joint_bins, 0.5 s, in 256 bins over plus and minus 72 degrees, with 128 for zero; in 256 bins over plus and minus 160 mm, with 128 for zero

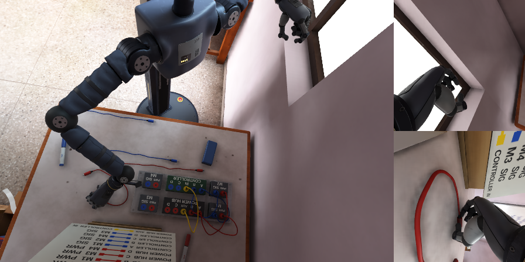R joints 16 78 -54 95 22 -87 72, 313 -649 2, -56 -45 -69, 62 -78 1, 8, tips 17 30 106, 18 62 108, 7 44 74, -10 41 66, -22 40 59. L joints 13 124 44 136 93 -66 72, 386 213 537, 50 0 -87, -87 0 -50, 12, tips 17 -28 106, 17 -66 108, 6 -43 74, -10 -40 66, -21 -39 60. Torso joints 720. Base. Camera 552 -450 1044, -19 34 -92, 62 77 16

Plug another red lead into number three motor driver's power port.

128 128 128 128 128 128 128 5 128 131 127 128 125 127 128 128 128 128 128 128 128 128 128 128 128 128 128 128 128 128 32 128 128 128 128 128 128 128 128 128 128 128 128 128 128 128 128 128 128 128
